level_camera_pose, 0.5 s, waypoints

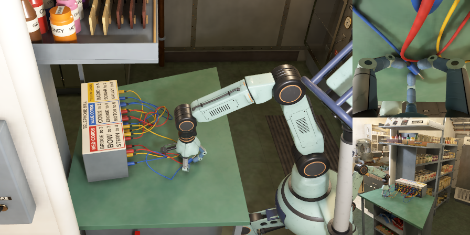R 69 1111 1025, 10 99 10, 24 -12 96, 26, tips 0 -21 132, 17 12 131, -19 11 133. Base. Camera 1112, 1 65 76, 100 -2 0
R517778506510599510524488596026t500500500i500500500m500500500 B500500500

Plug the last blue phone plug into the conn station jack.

R517778506510599510524488596014t500507501i499498502m509494500
